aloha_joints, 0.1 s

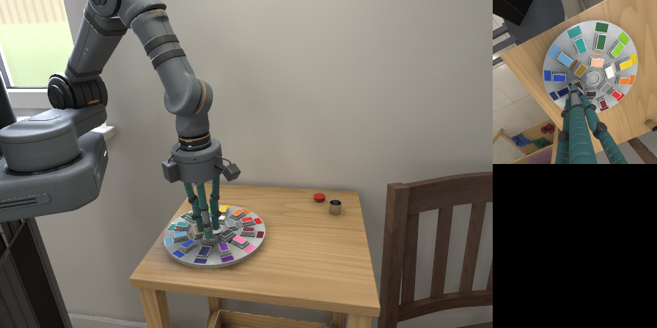R joints -66 113 37 114 -4 32 131, 372 -104 62, 4 1 -100, 15 99 1, 23. Torso joints 759. Base. Camera 307 -753 500, 22 89 -41, 97 -26 -4
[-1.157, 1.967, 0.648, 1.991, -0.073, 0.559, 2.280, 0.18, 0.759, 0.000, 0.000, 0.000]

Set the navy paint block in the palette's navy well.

[-1.120, 1.996, 0.665, 2.007, -0.081, 0.510, 2.462, 0.15, 0.759, 0.000, 0.000, 0.000]
